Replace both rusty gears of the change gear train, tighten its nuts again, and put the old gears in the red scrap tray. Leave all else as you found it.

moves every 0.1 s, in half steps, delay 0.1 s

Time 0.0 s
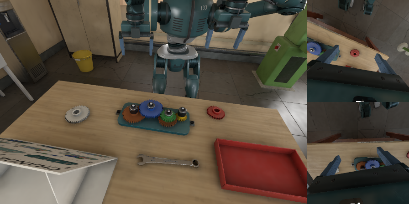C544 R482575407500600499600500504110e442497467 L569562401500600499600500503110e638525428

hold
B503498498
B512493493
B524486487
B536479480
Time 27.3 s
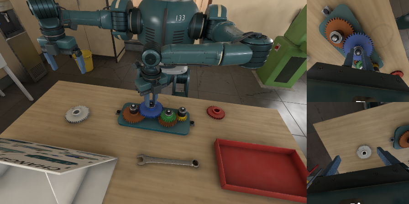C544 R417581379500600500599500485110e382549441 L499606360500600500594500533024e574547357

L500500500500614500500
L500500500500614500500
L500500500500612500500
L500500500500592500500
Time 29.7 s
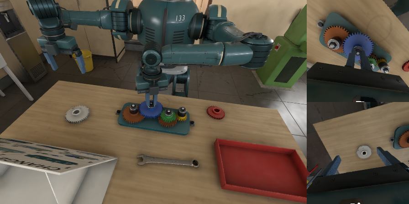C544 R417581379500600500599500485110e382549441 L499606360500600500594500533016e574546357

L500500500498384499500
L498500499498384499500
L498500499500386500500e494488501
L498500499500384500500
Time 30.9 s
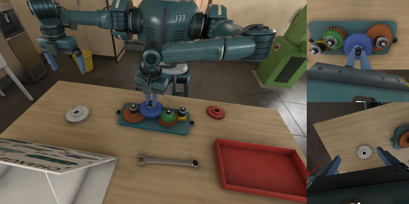C544 R417581379500600500599500485110e382549441 L499606360500600500404500529016e573540358

L500500497498386499500
L500500497498386499500
L500500497498388499500
L500500497498388499500
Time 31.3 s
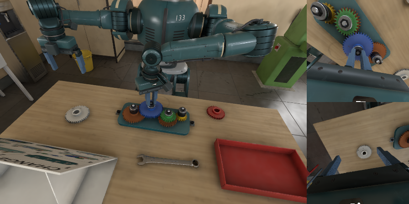C544 R417581379500600500599500485110e382549441 L499606360500600500420500440016e573537359

L500500497498406499500
L500500497501432498515
L501500498500462500508
L501500498500486500500
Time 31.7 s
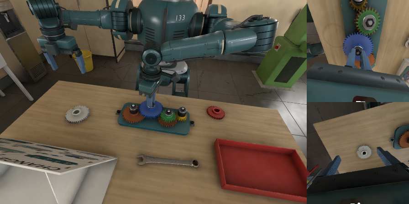C544 R417581379500600500599500485110e382549441 L499606360500600500469500405023e573535359

hold
L500500500500508500500
L500500500500546500500
L500500500500588500500
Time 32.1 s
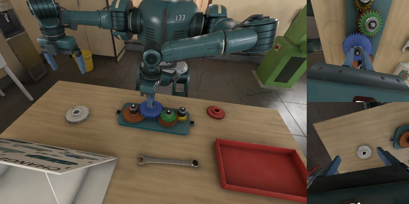C544 R417581379500600500599500485110e382549441 L499606360500600500469500405024e573535359

L500500500500610500500e501506498
L500500500500614500500
L500500500500614500500
L500502500500614500500
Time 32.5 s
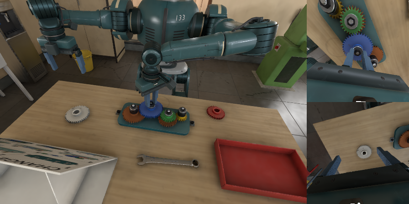C544 R417581379500600500599500485110e382549441 L499606360500600500414500449024e573537359

L500500500500614500500
L500500500500614500500
L500500500502614501500
L500500500502612501500
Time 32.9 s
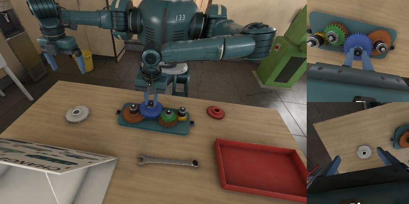C544 R417581379500600500599500485110e382549441 L499606360501600500408501539024e573541358

L500500500500614500500
L500500500500614500500
L500500500502616501500
L501500498502614501500e503504500
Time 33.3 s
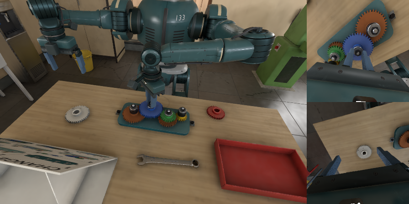C544 R417581379500600500599500485110e382549441 L499606360501600500457500590024e573543358

L500500500500614500500
L500500500499614502500
L500502500502614501500
L500500500502614501500
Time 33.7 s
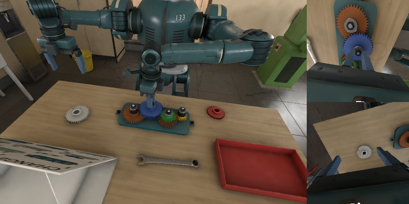C544 R417581379500600500599500485110e382548441 L499606360500600500539500592024e574544357

L499500502500614500500
L500500500500614500500
L500500500500614500500
L500500500500614500500
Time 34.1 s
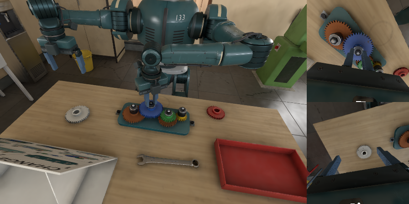C544 R417581379500600500599500485110e382549441 L499606360500600500597500523024e574547357

L500500500500614500500
L500500500502610501500e500502500
L500500500502594501500
L500500500500570500500
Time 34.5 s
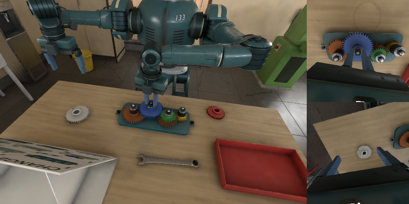C544 R417581379500600500599500485110e382549441 L499606360500600500589500454024e574548357

L500500500500538500500
L500500500500514500500
hold
L500500500500500500487
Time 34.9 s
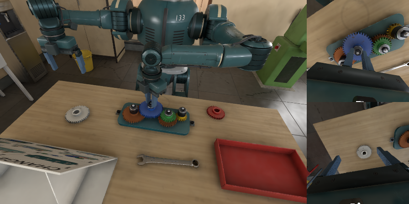C544 R417581379500600500599500485110e382549441 L499606360500600500568500427024e574548357

hold
hold
hold
hold
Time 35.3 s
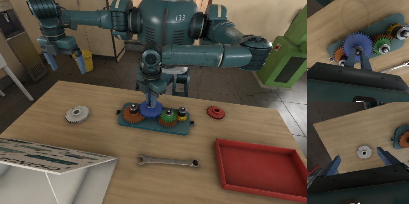C544 R417581379500600500599500485110e382549441 L499606360500600500568500427016e574548357

L500500500500500500494
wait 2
L500500500498452499500
L501500498498406499500
L500500500500386500500
L500500500500388500500e502488501
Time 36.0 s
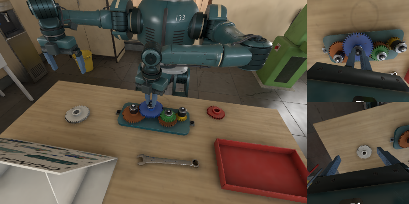C544 R417581379500600500599500485110e382549441 L499606360500600500593500463016e574548357

L500500500500386500500
L500500500498386499500
L500500500500386500500
L500500500500386500500
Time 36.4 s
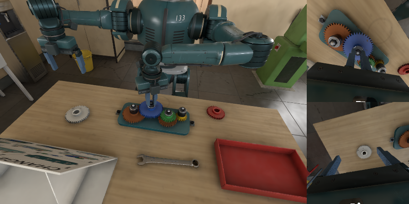C544 R417581379500600500599500485110e382549441 L499606360500600500590500543016e574546357

L498500499500384500500
L498500499498386499500
L498500499498386499500
L498500499500386500500e499486502
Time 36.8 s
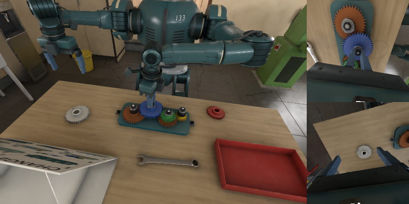C544 R417581379500600500599500485110e382549441 L499606360500600500519500598016e574544357

L498500499500384500500
L498500499498386499500
L498500499498384499500
L498500499500384500500
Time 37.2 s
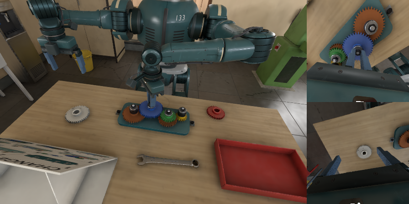C544 R417581379500600500599500485110e382549441 L499606360501600500439500580016e574542358

L500500497500386500500
L500500497498386499500
L500500497498386499500e498480503
L500500497498386499500
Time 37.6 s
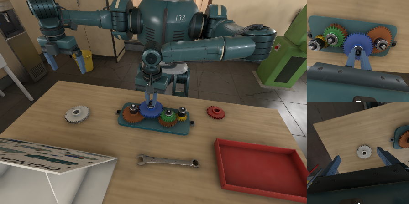C544 R417581379500600500599500485110e382549441 L499606360500600501402500519016e574541358

L500498497498390499500
L500496497498400499500
L500496497500438500500
L500498497500476500500
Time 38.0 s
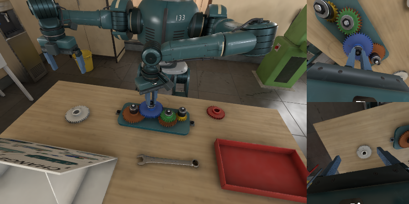C544 R417581379500600500599500485110e382549441 L499605360500600500415500447016e573537359

hold
hold
L500478500500510500500
L499462504500526500500
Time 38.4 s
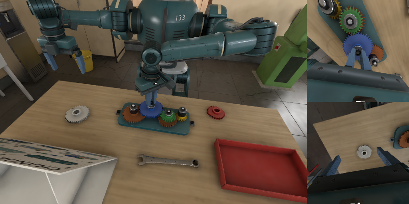C544 R417581379500600500599500485110e382549441 L499605360500600500417501444016e573537359

L497470522500558500500
L495492543500588500500
L492512550500602500500
L493526549500604500500
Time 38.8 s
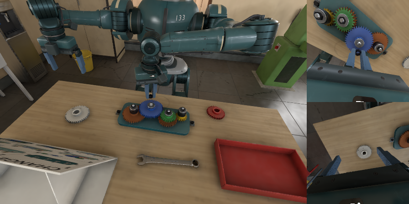C544 R417581379500600500599500485110e382549441 L498600366500600500401500489016e573535359

L493530544502606501500
L495530543502608501500
L495530543502606501500
L493532544500606500500e480518498
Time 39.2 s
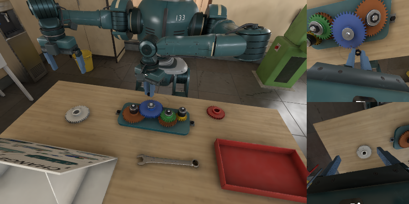C544 R417581379500600500599500485110e382549441 L496607377500600500428500569016e569542358

L493538541500606500500e477520498
L495546535500602500500e476524500
L497554522502582501500
L499552509502554501500
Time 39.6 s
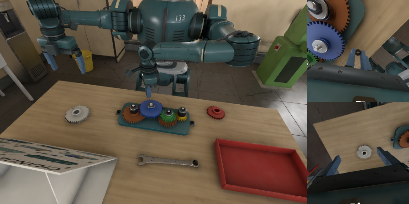C544 R417581379500600500599500485110e382549441 L495615384501600500485500599016e565545358

L500540503500528500500
L500528500
L500514500
L500506500
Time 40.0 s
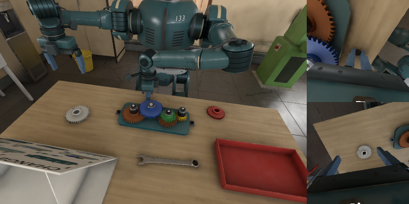C544 R417581379500600500599500485110e382549441 L495623384501600500503500600016e563550357

hold
hold
L500500500
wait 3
L500500500500500500515
L500502500500500500514
L502502501
hold
hold
L500502500
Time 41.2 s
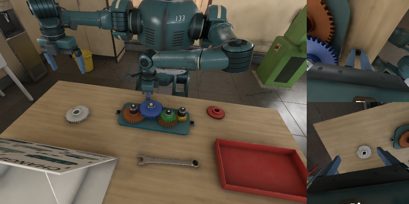C544 R417581379500600500599500485110e382549441 L495623384500600500503500600019e564551357

hold
hold
L498494499500502500500
L498472499500506500500
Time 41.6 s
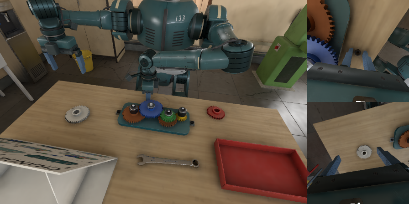C544 R417581379500600500599500485110e382549441 L495623384500600500503500600030e564550357

L500450500502522501515
R500500500 L501432498502558501500
L505428493500588500500
L511436481500602500500
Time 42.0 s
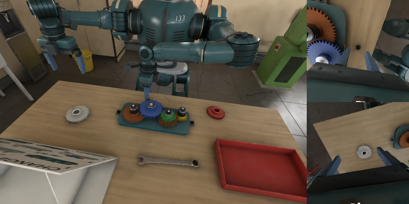C544 R417581379500600500599500485110e382549441 L495612384500600500532500595045e565546358

L520456468500606500500
L527476458500606500500
L530488453500606500500
L531494449501608498500
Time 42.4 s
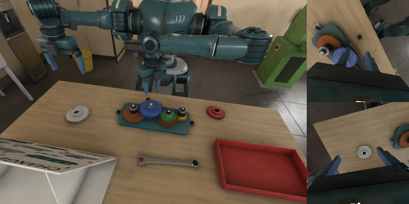C544 R417581378500600500599500485110e382549441 L500603377500600500588500547045e572543358

L531494449500610500500
L532494451500608500500
L533494450500608500500e538500505
L533494445500608500500
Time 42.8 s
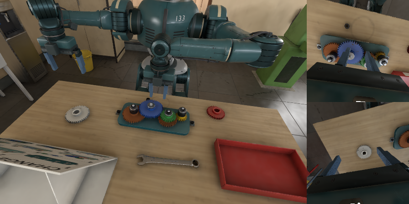C544 R417581378500600500599500485110e382549441 L507602366500600500595500470045e581545358

L535494444500604500500
L535494444500598500500
L532494451500580500500
L522496464500554500500
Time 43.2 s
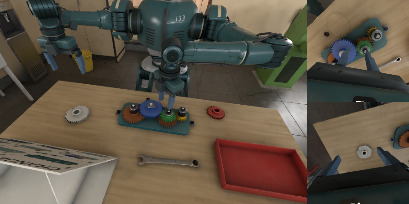C544 R417581378500600500599500485110e382549441 L514601354500600500552500414045e588546359

L513498478500532500500
L507498490
L502500497498504499500
L500500500
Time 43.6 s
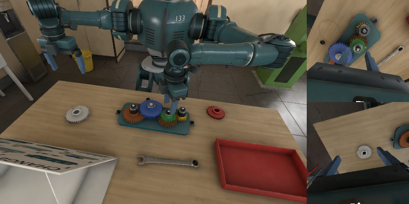C544 R417581378500600500599500485110e382549441 L516600350500600500533500406045e591547360

hold
hold
L500516500500496500483
L500532500500494500500
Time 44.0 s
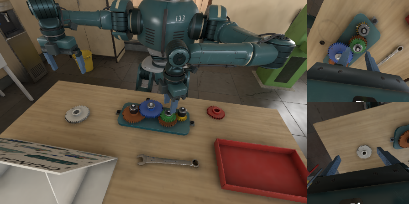C544 R417581378500600500599500485110e382549441 L516600350500600500533500406043e591547360

L500536500
L500526500
L500516500
hold
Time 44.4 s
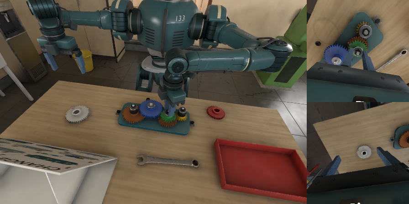C544 R417581378500600500599500485110e382549441 L516607350500600500536500407028e591550359

hold
L500500500500500500481
hold
hold
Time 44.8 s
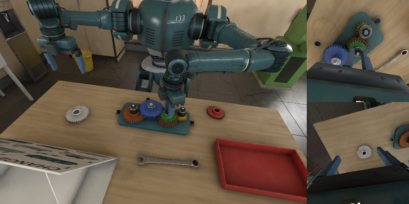C544 R417581378500600500599500485110e382549441 L516607350500600500535500406017e591551359

hold
L500500500500492500500
L500500500500454500500
L500500500500410500500
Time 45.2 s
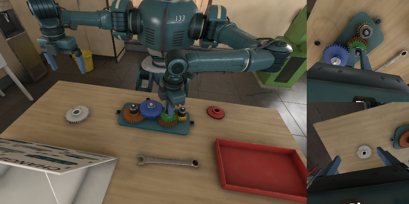C544 R417581378500600500599500485110e382549441 L516607350500600500540500409016e591551359

L501500498500388500500e502490501
L501498498500386500500
L501498498500388500500
L501498498498384499500
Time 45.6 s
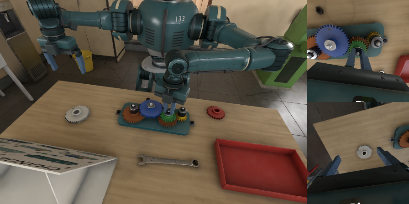C544 R417581379500600500599500485110e382549441 L516607350500600500596500474016e591549360

L501500498498384499500
L501500498498384499500
L501500498498384499500
L501500498500386497500
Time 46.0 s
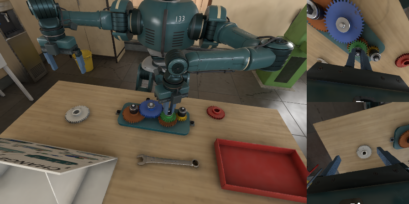C544 R417581379500600500599500485110e382549441 L516607350500600500589500546016e591549360

L501500498501386498500e500490500
L503500500500386500500
L503500500498384499500
L503500500500386497500
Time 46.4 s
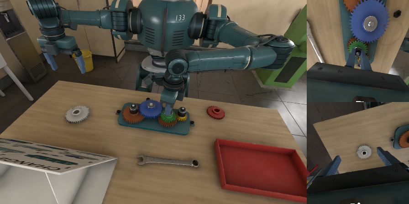C544 R417581378500600500599500485110e382549441 L516607350499600500515500599016e591548360

L503500500500388497500
L503500500500384497500e497490500
L503498500501384498500
L503498500501386498500
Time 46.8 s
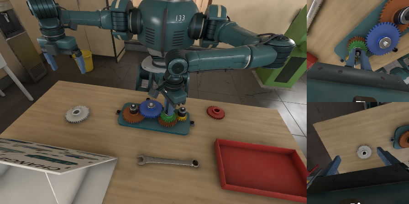C544 R417581379500600500599500485110e382549441 L516607350500600500446500584016e591547360

L503498500500386497500
L502498501500386497500
L502498501500386497500
L502498501501386498500e497490500
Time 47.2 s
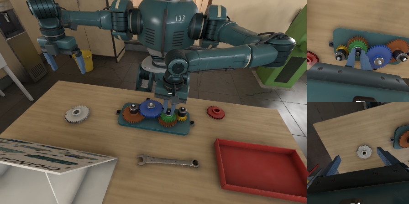C544 R417581378500600500599500485110e382549441 L516607350500600500401500516016e591546360

L502498501501386498500
L502498501500384497500
L502498501500386497500
L500498500500388500500e499486502
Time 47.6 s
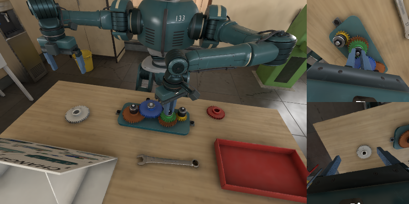C544 R417581378500600500599500485110e382549441 L516607350500600500422500437016e591545360

L500498500500394500500
L500498500500406500514
L500498500500442500509
L500500500500478500500
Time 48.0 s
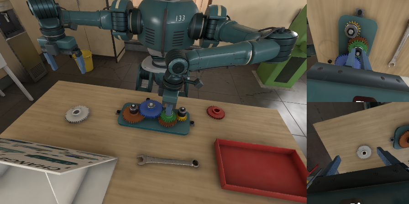C544 R417581378500600500599500485110e382549441 L516607350500600500482500402021e591543360

hold
L500500500500508500500
L500500500500548500500
L500500500500588500500
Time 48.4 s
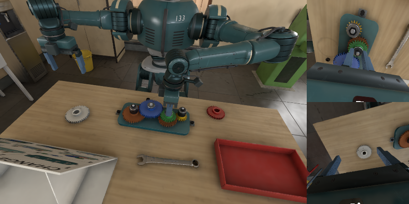C544 R417581378500600500599500485110e382549441 L516607350500600500481500402025e591542360

L500500500500610500500
L500500500500614500500
L500500500500616500500
L500500500500614500500
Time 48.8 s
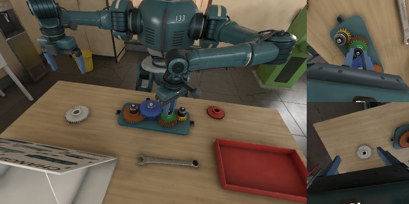C544 R417581378500600500599500485110e382549441 L516607350500600500417500445025e591544360

L500500500500614500500e500500500
L500500500500612500500
L500500500500614500500
L500502500502614501500
